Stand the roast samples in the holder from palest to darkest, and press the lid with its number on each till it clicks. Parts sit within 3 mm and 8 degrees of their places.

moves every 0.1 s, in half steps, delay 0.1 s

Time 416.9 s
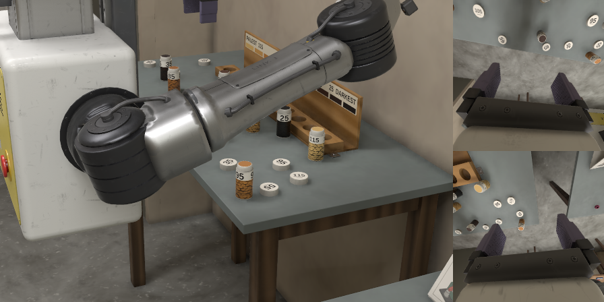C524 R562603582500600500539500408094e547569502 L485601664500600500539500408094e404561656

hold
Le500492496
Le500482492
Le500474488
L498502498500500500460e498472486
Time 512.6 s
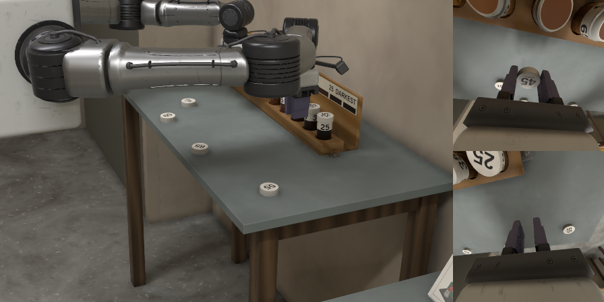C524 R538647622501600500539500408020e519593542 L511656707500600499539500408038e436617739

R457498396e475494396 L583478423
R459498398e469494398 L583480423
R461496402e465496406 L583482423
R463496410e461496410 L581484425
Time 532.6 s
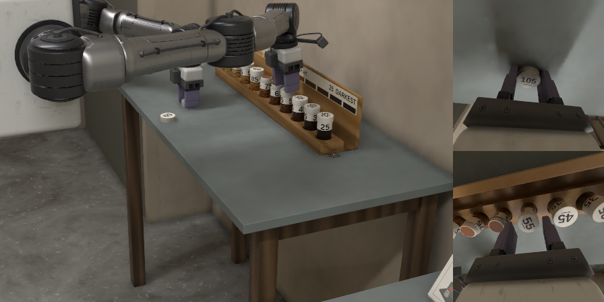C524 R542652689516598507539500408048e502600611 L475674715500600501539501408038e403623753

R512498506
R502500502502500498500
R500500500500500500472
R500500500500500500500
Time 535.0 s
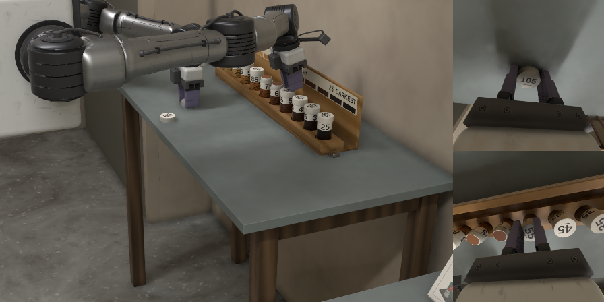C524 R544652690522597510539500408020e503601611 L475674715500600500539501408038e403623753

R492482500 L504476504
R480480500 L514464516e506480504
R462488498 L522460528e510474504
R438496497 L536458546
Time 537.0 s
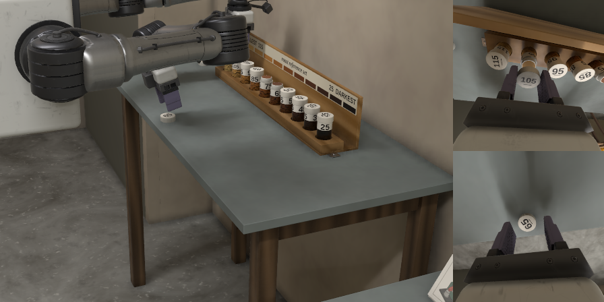C524 R463665686522597510539500408053e498602616 L510647761500600500539501408038e430608744

R484514500
hold
hold
hold
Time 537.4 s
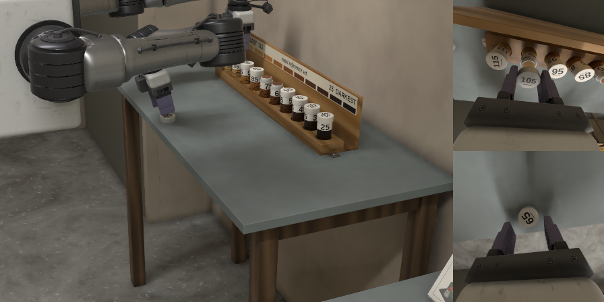C524 R461667686522597510539500408053e497603617 L510647761500600501539501408038e430608744

R500500500
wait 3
R500514500 L498516500e496502502
R500528498 L498532500e494506502
R500532498 L498540498
R500528500500500500477 L498538498
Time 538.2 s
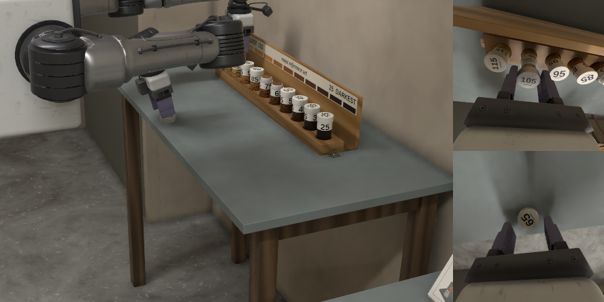C524 R461670686522597510539500408053e497606617 L510651761500600501539501408038e430609745

R500518500 L500528500
R500508500 L500518502498498500510
hold
L502502500500500500500
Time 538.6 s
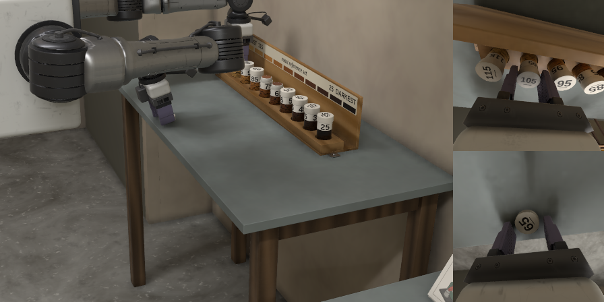C524 R461674686522597510539500408043e497607618 L510656761500600500540500408038e430611744

hold
hold
hold
L500496500
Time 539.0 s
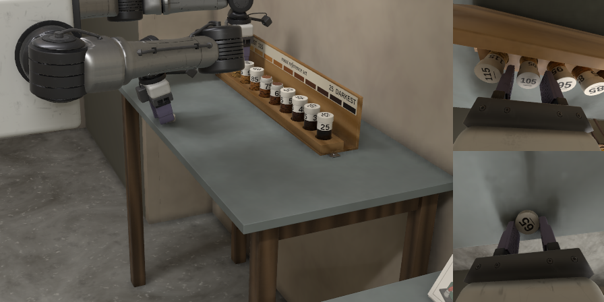C524 R461673686522597510539500408038e497607618 L510657761500600500540500408048e430612744

L500484500
L500472500
L500476500
hold
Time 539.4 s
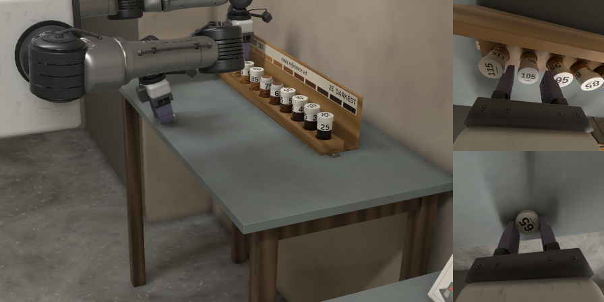C524 R461673686522597510539500408038e497607618 L510652761500600500539500408048e430610745

hold
L500502500500500500472
hold
hold
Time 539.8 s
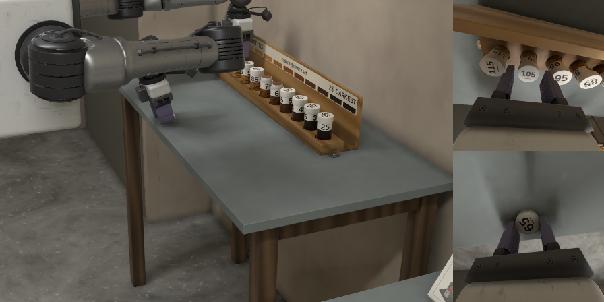C524 R461673686522597510539500408038e497607618 L510653761500600500539500408045e430610745

hold
hold
hold
L500502500
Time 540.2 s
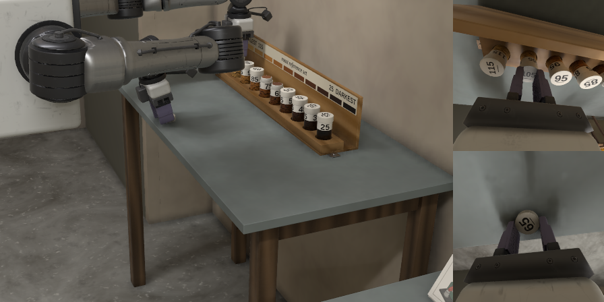C524 R461673686522597510539500408038e497607618 L510653761500600500539500408020e430610745

L498518498
L496532498
L494538498
L492548496
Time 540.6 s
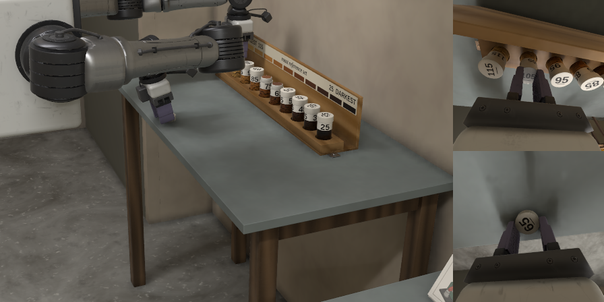C524 R461673686522597510539500408038e497607618 L510654761501600500539500408020e429611745

L492550496
L492544496
L496522498
L498502500
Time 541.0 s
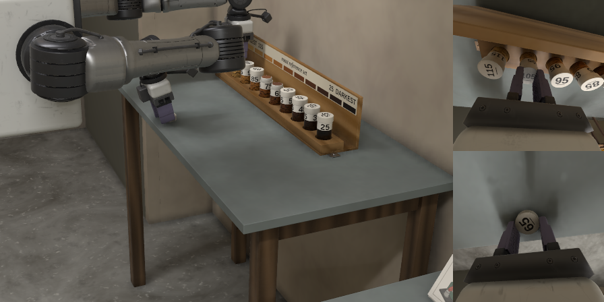C524 R461674686522597510539500408038e497607618 L510654761500600500539500408020e429611745

L498496500
hold
L500496502
hold
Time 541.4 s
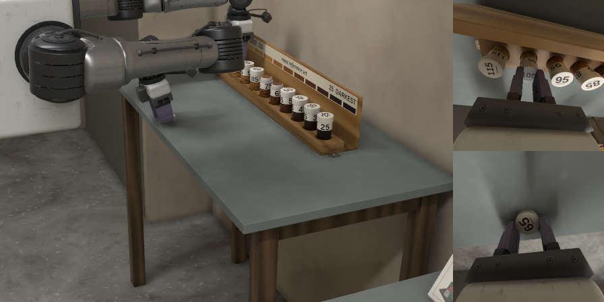C524 R461673686522597510539500408038e497607618 L509654761500600500539500408020e430611744

hold
hold
R502488500 L500492502500500500533
R506474502 L496484506500500498500
R522462506 L490480520
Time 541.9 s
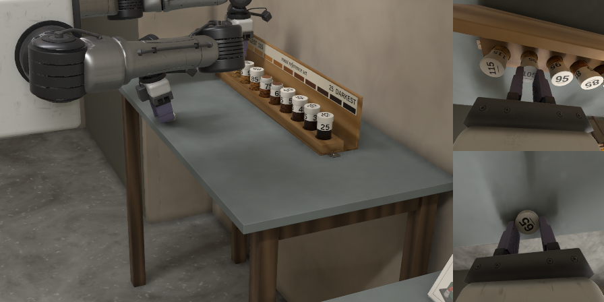C524 R461671686522597510539500408038e497605617 L509652761500600500539500408020e429610745

R538458508 L478482538502500496500
R562460513 L465488560502500494500
R580464517 L455492576504500492500
R594466521 L449502590504500490500e450492526
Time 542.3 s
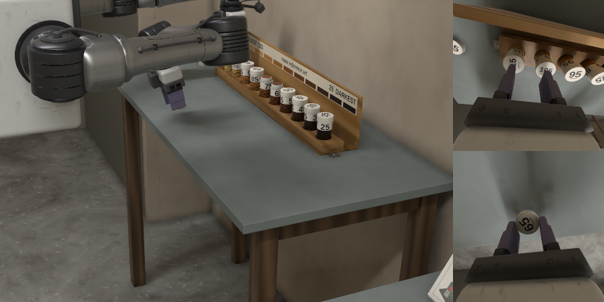C524 R473663689522597510539500408038e500600614 L503649772504600502539500408053e422609749

R600468523 L447508596504500490500
R602472523 L443518600504500490500
R602474523 L443530596504500490500
R602474521500500498500 L445544592504500490500
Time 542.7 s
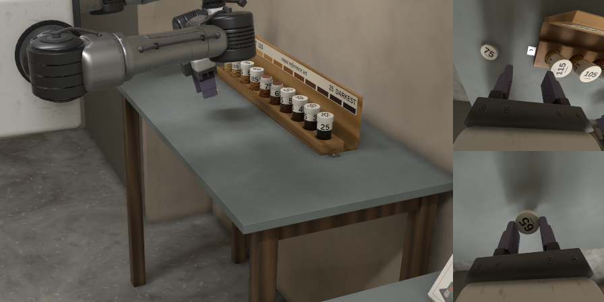C524 R494657693522597510539500408038e503598611 L491653792511599504539500408053e413609752

R602474521 L451554584504500490500
R604476523 L461556568504500492500
R602478523 L470552552504500494500
R596480521 L484538530
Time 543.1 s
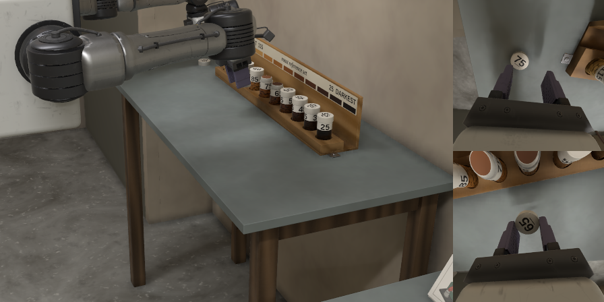C524 R515652698522597509539500408038e501597613 L482663807517598507539500408053e411614753

R588480519 L492526516
R572482517 L498512504
R554484512
R530486508 L500500500
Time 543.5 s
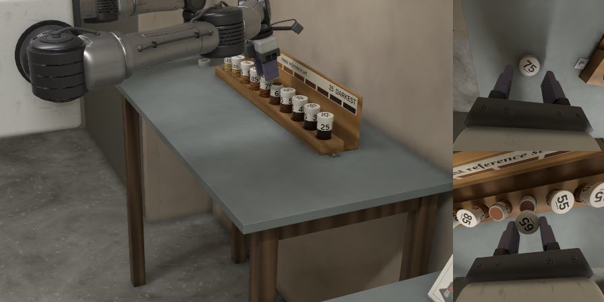C524 R531648701522597509539500408038e496598619 L481667809518598507539500408053e411615752

R514488506
hold
hold
hold
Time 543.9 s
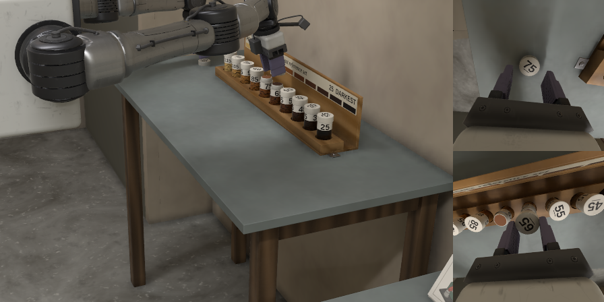C524 R532646702523597510539500408038e494597621 L481667809518598507539500408053e411615752

hold
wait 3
R500516500 L502514500
R500532500 L502528498
R500542500 L502534498
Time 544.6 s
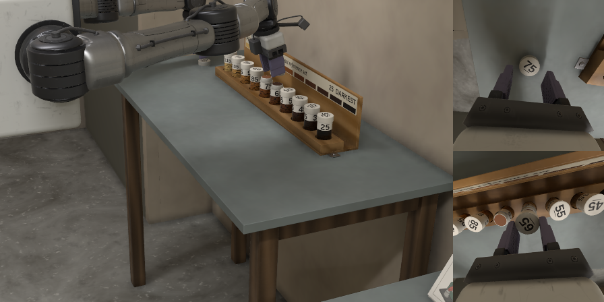C524 R532648702523597510539500408038e494599621 L482669809518598507539500408053e412616752

R500540500 L498528500500500500477
R500528500 L500518502
R500518500500500500510 L500508500
hold
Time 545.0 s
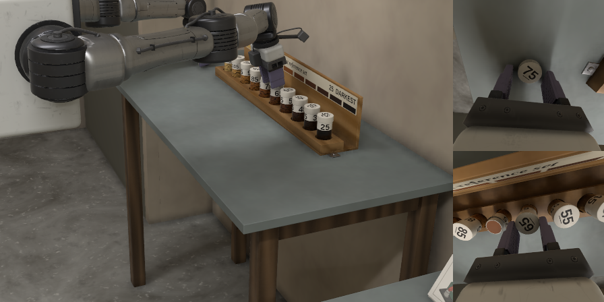C524 R532655702523597510539500408038e493602622 L482674809518598507539500408051e413618751

L500500500
hold
R500498500
R500484500
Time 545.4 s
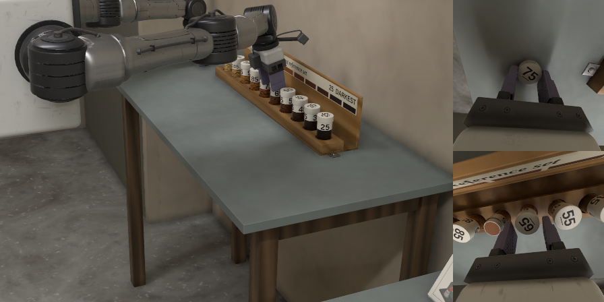C524 R532656702522597509539500408048e493603622 L482674809518598507539500408038e413618751

R502470500502500498500 L500500500500500500490
R512472504504500490500
R522486508508500480500
R526494512510500474500
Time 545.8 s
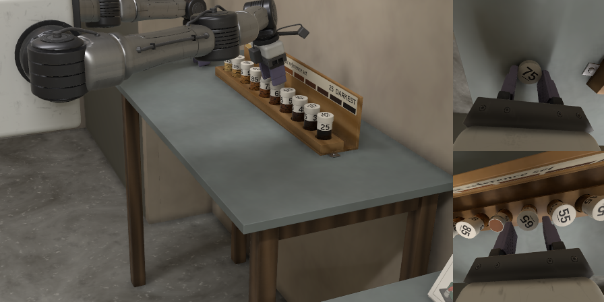C524 R534651703527596511539500408048e495600620 L482674809518598507539500408038e413618751

R526496512510500474500
R518498508508500484500
hold
hold
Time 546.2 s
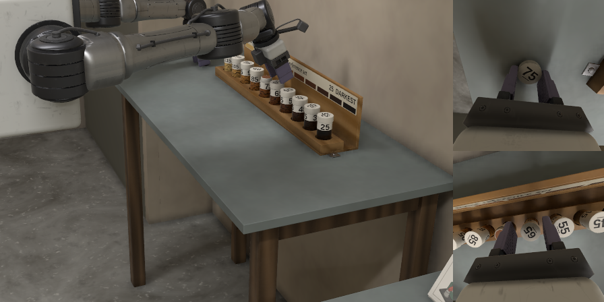C524 R538651705540590518539500408048e496599619 L482674809518598507539500408038e413618751

R498500500500500500472
hold
hold
hold
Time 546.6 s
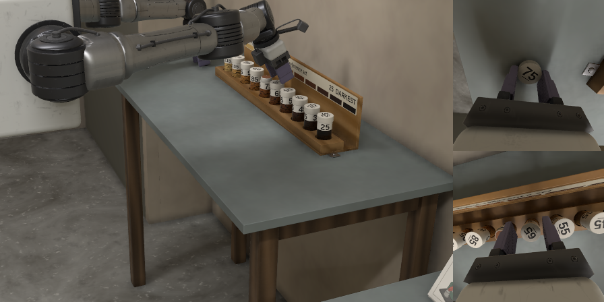C524 R538651705540590518539501408039e496599619 L482674809518598507539500408038e413618751

hold
hold
R500504500
R500518498
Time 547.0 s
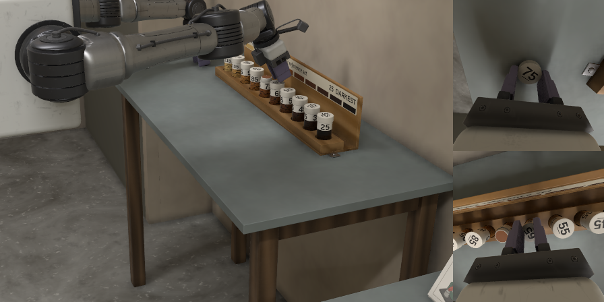C524 R538651705540590518539501408020e496599619 L482674809518598507539500408038e413618751

R498534496
R496540494
R496550492
R494552492
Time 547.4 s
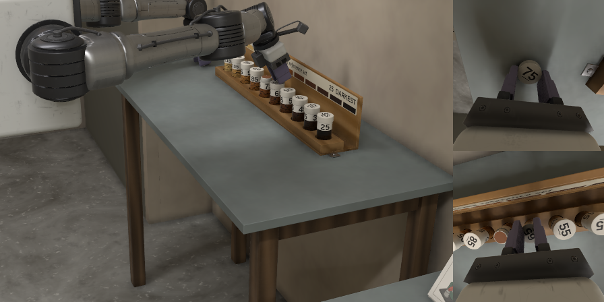C524 R538652705541589518539501408020e497600618 L482673809518598507539500408038e413618751

R496546492
R498524496
R500502498
R500498500
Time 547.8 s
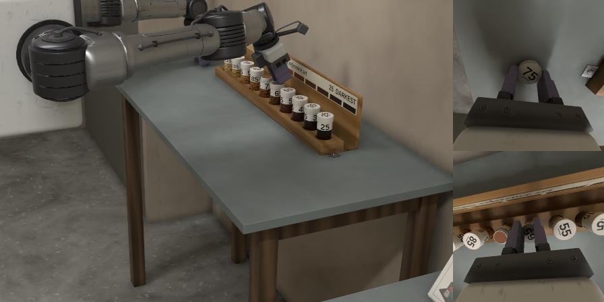C524 R538652705540590518539501408020e496600619 L482674809518598507539500408038e413618751

hold
R502498500
hold
R500496500500500500540 L500498500
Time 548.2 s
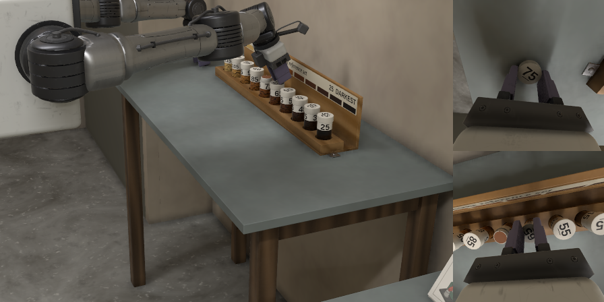C524 R538652705540590518539501408020e496600619 L482674809518598507539500408038e413618751

R498490498500500500540 L500488500
R498480492500500500540 L500474498
R494472474500500500540 L504460492e486478510
R488468452500500500540 L510452482
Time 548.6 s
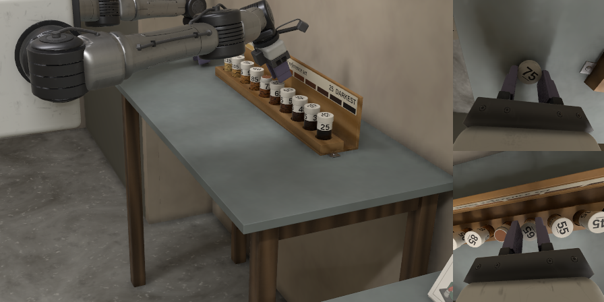C524 R538649703540590517539500408035e499597616 L482670808518598507539500408038e412616752

R483466424500500500540 L518446462
R477464400500500500540 L526444442
R473466388498500500536 L535442424
R473468390 L543444412
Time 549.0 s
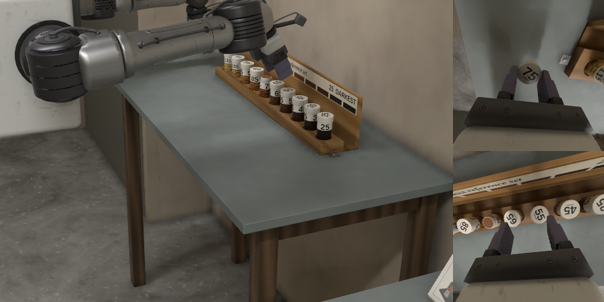C524 R534642687541590518539501408071e511587595 L486659800518598508539500408038e408612754

R477468410 L545450406
R483468432 L545456404e510484498
R490472458 L547466404e520488494
R496476480 L547474406e528490492
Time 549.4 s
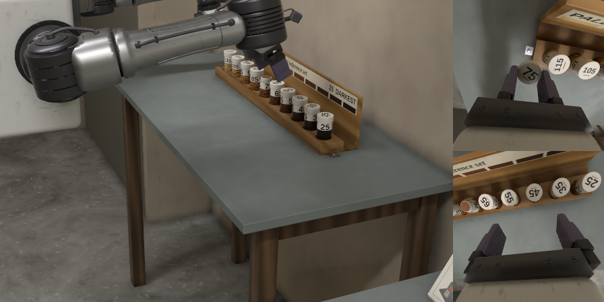C524 R530635670541590517539500408094e515581580 L495649780518598508539500408038e410609754

R498486492 L547484404
R498494498 L545490402
L545494402
L547498404
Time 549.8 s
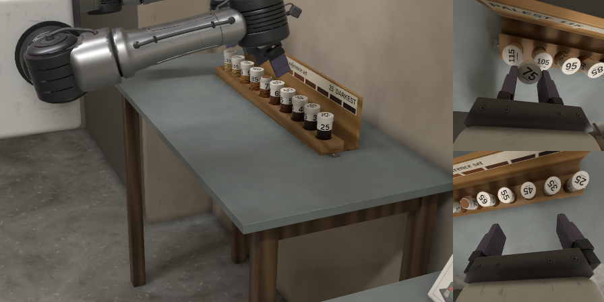C524 R529632668540590517539500408094e515580579 L505645760518598508539500408038e417609751

L547500404
L547500404
L547502402e552500470
L545502404
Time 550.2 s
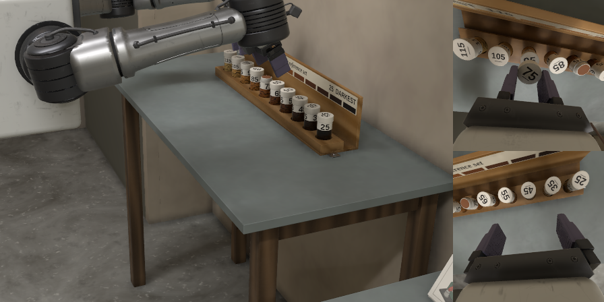C524 R529632668540590517539500408094e515580580 L515645740518598507539500408038e428610746

L543504410
L541506416
L533504432
L524502450
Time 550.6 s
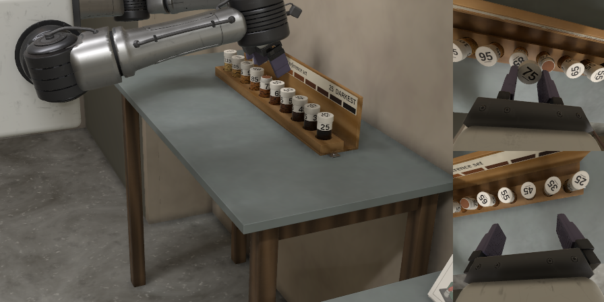C524 R529633668540590517539500408094e515580580 L524646722517598507539500408038e438611738

L514502472
L506504486
hold
hold
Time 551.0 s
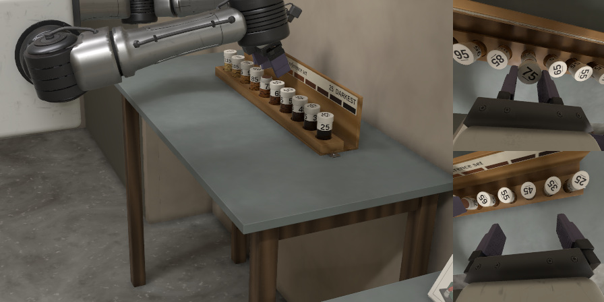C524 R529633668540590517539500408094e515580580 L527646717518598507539500408038e441612736

hold
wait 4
L500516500
L498532500
L498542498
